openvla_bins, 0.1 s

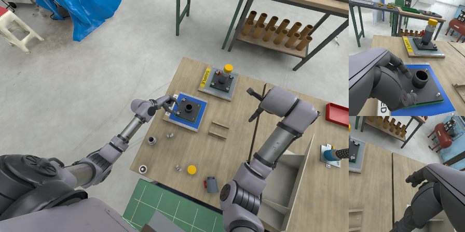R 367 -15 656, -4 48 88, 80 -51 32, 96, tips 15 -12 123, 26 105 124, 5 106 125, -16 106 122, -40 102 103. L 6 -45 882, 67 47 57, -29 88 -39, 18, tips 15 -24 124, 23 -70 126, 5 -44 74, -11 -40 66, -27 -37 59. Base. Camera 924, 0 -36 -93

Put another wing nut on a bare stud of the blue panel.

128 128 128 128 128 128 255 128 128 128 128 128 128 128 128 128 128 128 128 128 128 128 128 128 128 128 128 128 50 128 128 128 128 128 128 128 128 128 128 128 128 128 128 128 128 126 128
